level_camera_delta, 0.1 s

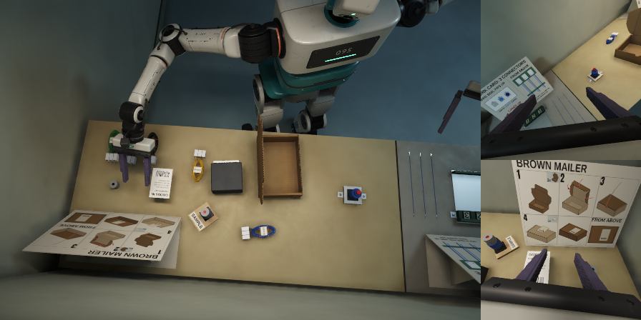R -364 1106 227, -11 72 -69, -98 3 18, 70. L 715 936 330, -24 64 -73, -83 26 50, 128. Base. Camera 1256, 1 96 26, 100 -1 0

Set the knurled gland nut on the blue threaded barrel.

R450525523498506503500 L500500500 B500500500
